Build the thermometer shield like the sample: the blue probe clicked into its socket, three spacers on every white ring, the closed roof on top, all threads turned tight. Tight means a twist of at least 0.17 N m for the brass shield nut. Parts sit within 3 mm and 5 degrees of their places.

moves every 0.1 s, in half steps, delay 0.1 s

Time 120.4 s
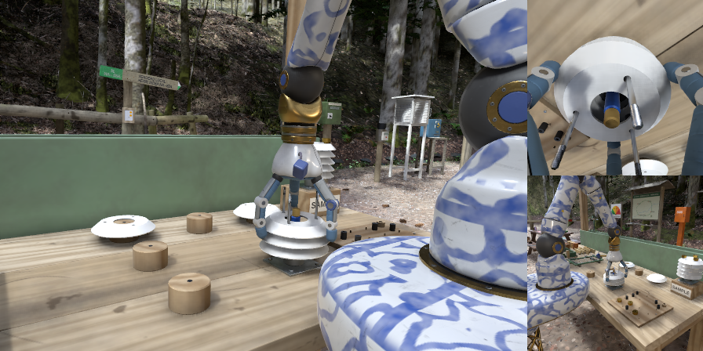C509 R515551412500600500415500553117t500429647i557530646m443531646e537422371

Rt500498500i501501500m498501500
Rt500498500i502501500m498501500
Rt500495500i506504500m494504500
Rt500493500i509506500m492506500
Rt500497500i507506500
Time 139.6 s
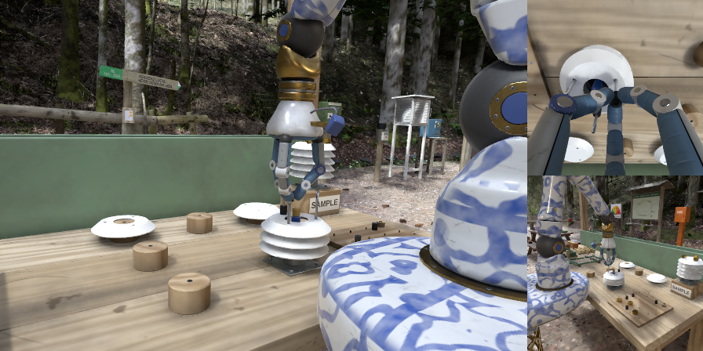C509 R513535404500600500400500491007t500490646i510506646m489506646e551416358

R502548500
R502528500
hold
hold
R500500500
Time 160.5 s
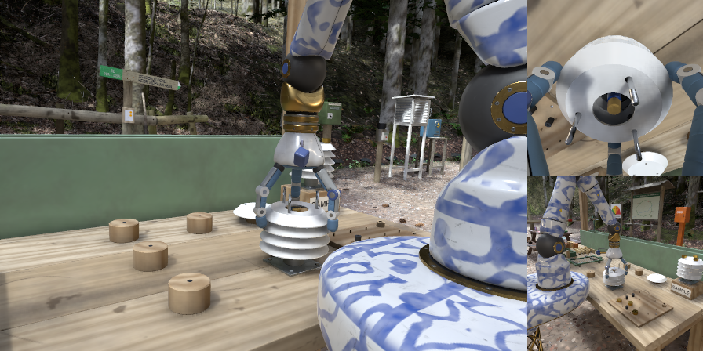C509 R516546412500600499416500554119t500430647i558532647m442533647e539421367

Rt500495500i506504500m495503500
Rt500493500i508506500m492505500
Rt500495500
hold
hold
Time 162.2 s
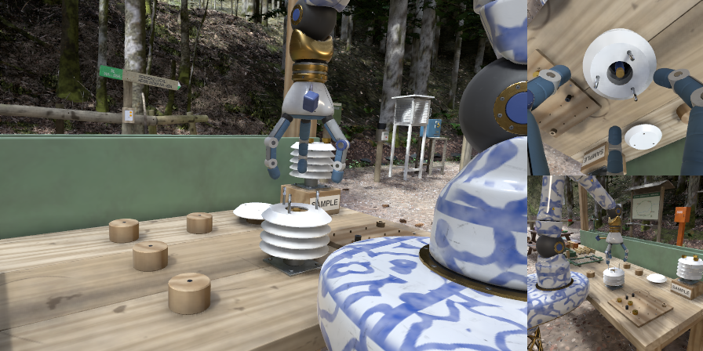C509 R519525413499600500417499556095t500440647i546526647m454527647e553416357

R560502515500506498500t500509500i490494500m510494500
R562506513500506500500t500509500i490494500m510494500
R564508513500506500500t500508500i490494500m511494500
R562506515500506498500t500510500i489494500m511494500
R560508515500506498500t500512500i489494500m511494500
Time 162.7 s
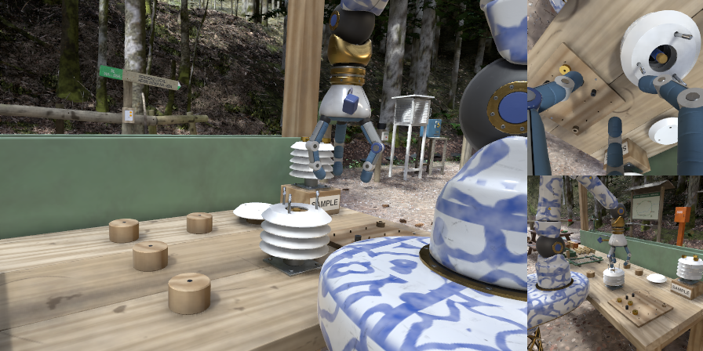C509 R538526417500600500420500561060t500455647i529517647m471517647e559415356

R560512515500506498500t500512500i489494500m511494500
R560516513500506498500t500513500i490494500m510494500
R556526513500506500500t500513500i495497500m505497500
R550534511500506500500t500513500i496498500m504498500
R548540511502506498500t500503498i496497498m505497498
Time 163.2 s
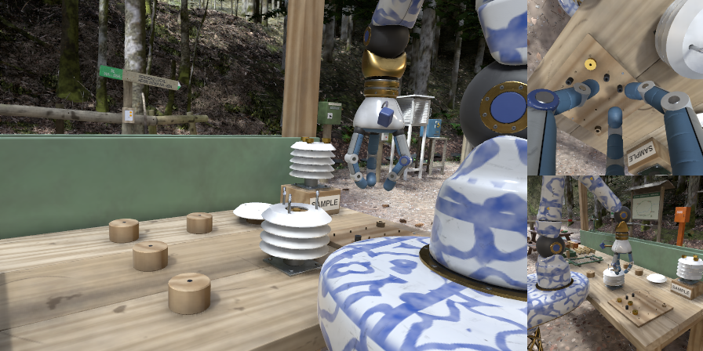C509 R552531421499600499424500565030t500473647i518510647m482511647e559415359

R546542511502506498500t500504497i492495496m508495496e472510538
R546542511500506498500t500501500i499500500m501499500
R546542511500506498500t500505500i497499499m502499499
R548542511500506500500t500506500i497498499m503498499
R546542511500506500500t500505499
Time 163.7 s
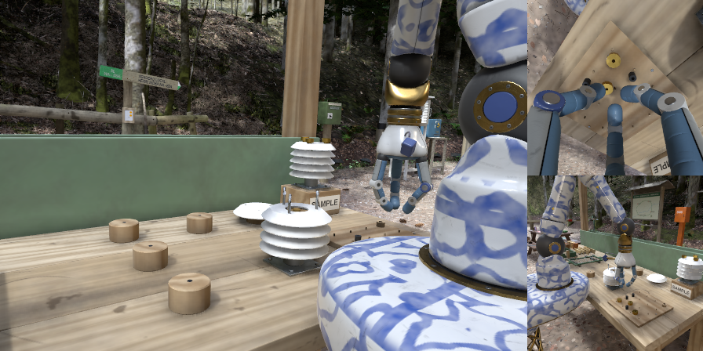C509 R565543424500600499427500569017t500480646i513508645m487507645e552419371

R546542511502506500500t500498501i504502502m497502502
R546542509502506500500t500498501m494503502
R540538508
R532530506500504498500i503502501m497502501
R518516504
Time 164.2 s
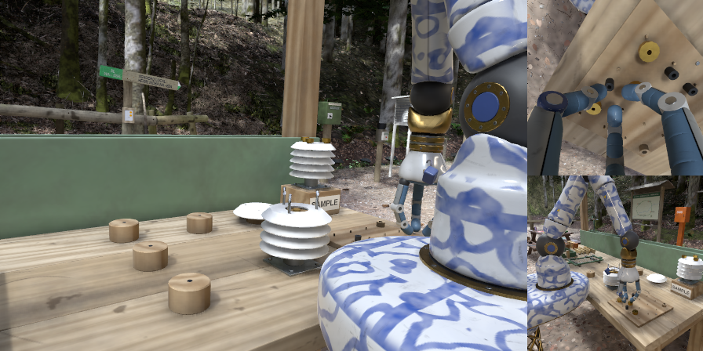C509 R577554426500600500431500572021t500481646i515509646m484509646e554424385

hold
hold
hold
hold
R500502498500506500500
R500506496500512500500
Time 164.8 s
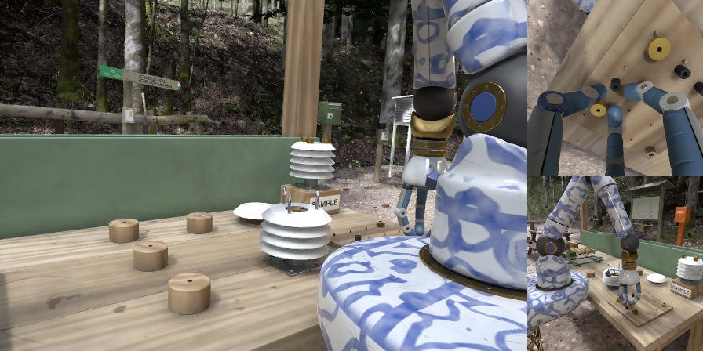C509 R578556427500600500432500573022t500481646i517510647m484509647e554426388

R500512496500516500500
R498516494500518500500
R500522496500514500500
R500526498
R500516500
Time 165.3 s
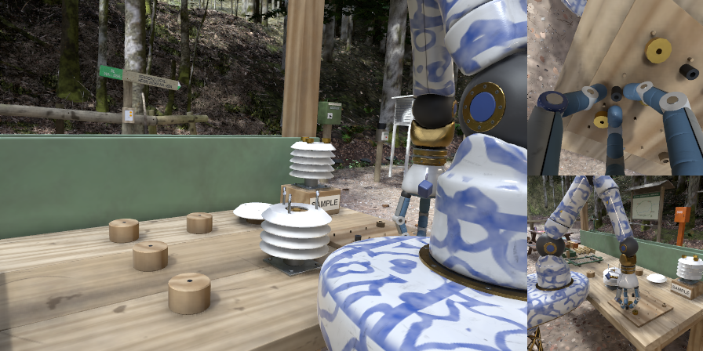C509 R578560426500600500442500582022t500481646i517510647m484509647e554428391

hold
R500500500
hold
Rt500502500i497498500m503499500
Rt500504500i495497500m504497500
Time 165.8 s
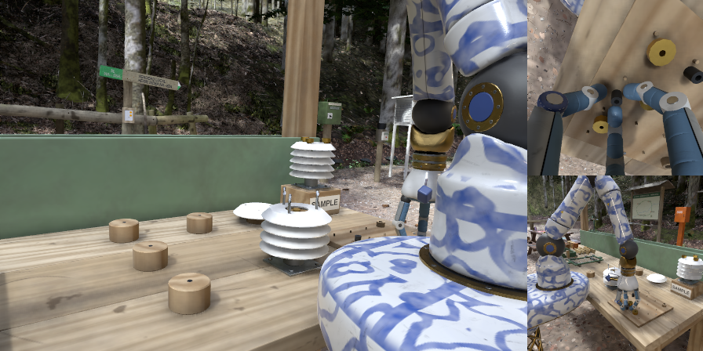C509 R578562426500600500442500582022t500481646i517510647m484509647e554429393

Rt500504500m505497500
Rt500504501i495497500m505497500
Rt500504501i495497500m505497500
Rt500505500i495497500m505497500
Rt500502499i498499499m502499499
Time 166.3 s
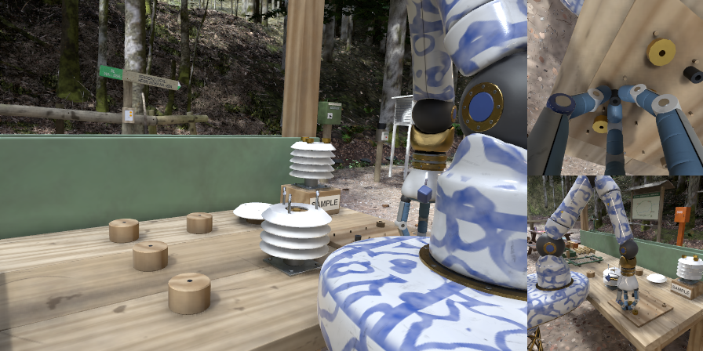C509 R578562426500600500442500582010t500487647i511506648m489506648e554429393

Rt500506497i492496495m508496495
Rt500510494i486492491m514492491
Rt500514492i482490488m518490488
R500494500t500513493
R498472500
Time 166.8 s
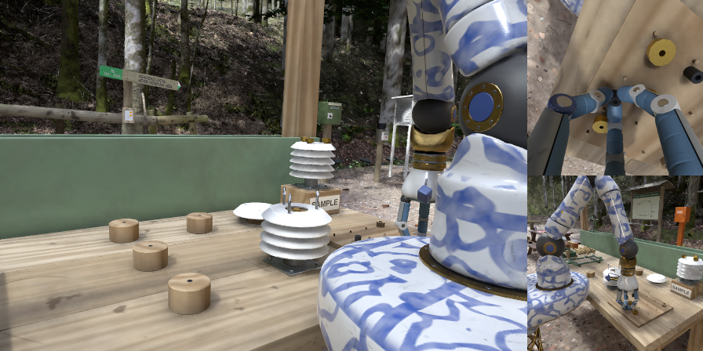C509 R578561426500600500442500582007t500489646i510505647m490505647e554429393

R492448498500496500500
R466438496500484500500
R440438495500474500500
R426448495500466500500
R422456493500464500500
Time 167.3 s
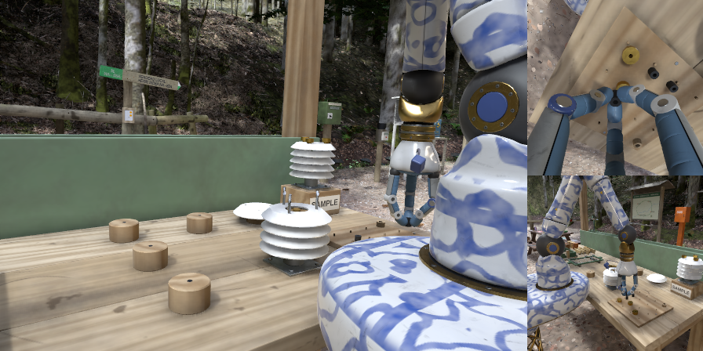C509 R569547425500600500431500573007t500489646i510505647m490505647e552422379

R420460493498464500500
R418460493498462502500
R418460493500462502500
R420462493500464500500
R420462491500464500500
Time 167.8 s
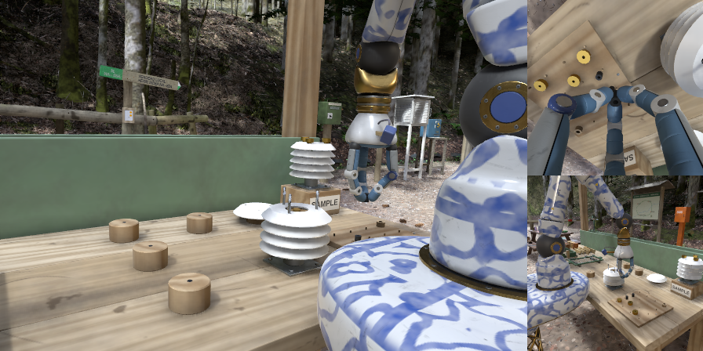C509 R547536423500600500410500544007t500489646i510505647m490505647e552417366

R420462493498464502500
R418468491498462502500
R416476493500462502500
R414484493500464502500i482492489m518492489
R416490491500466502500
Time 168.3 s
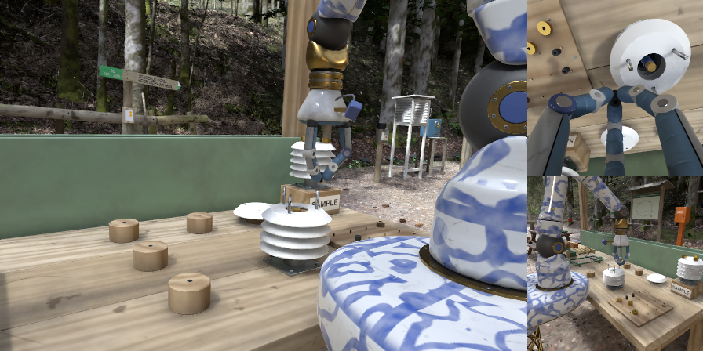C509 R524527421500600500400500510007t500489646i510505647m490505647e551416361

R432496493500472500500
R452496495500480500500
R476498498498490502500
hold
R500500500500500502500
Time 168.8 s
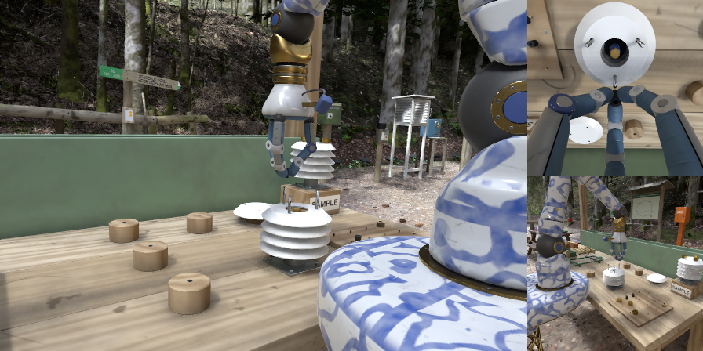C509 R511526419500600500400500491007t500489646i510506647m490506647e545418363

hold
hold
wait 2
R502508500
R504518500
R502518500e484504502
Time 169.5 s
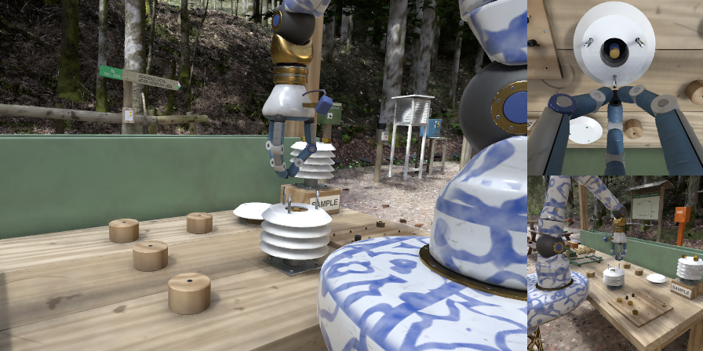C509 R511527419500600500400500491007t500489646i510506647m490506647e545418363

R500514500e486504500
R500512500
R502510502
hold
hold
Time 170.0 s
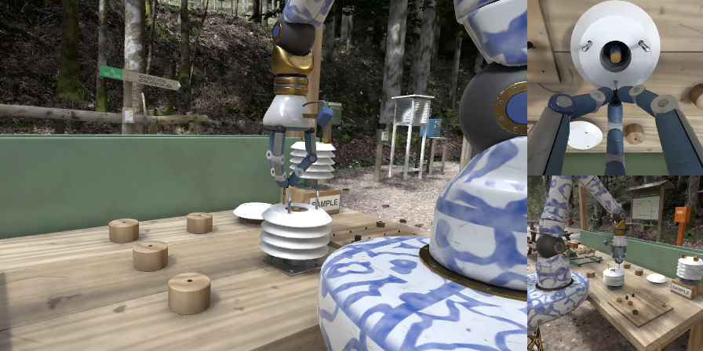C509 R511531419500600500400500491007t500489646i510506647m490506647e543419364

Rt500511494
R500500500
R500504500
R500516500
R500530500
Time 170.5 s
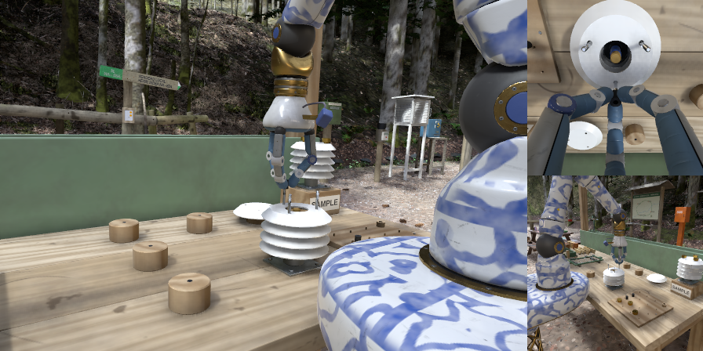C509 R511532419500600500400500491007t500489646i510506647m490506647e542419364

R500534498
R500528500
R500516500
hold
hold
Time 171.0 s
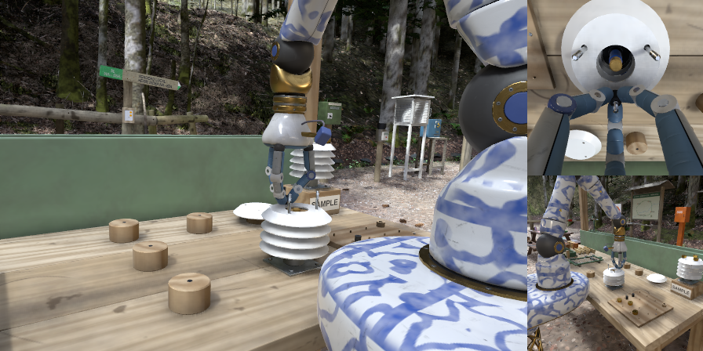C509 R511539419500600500400500491007t500489646i510506647m490506647e538421367

Rt500508496i486494492m514494492
Rt500503499i495498498m505498498
Rt500499500i501500500m499500500
Rt500499500i501501500m499501500
Rt500498500i501501500m499501500
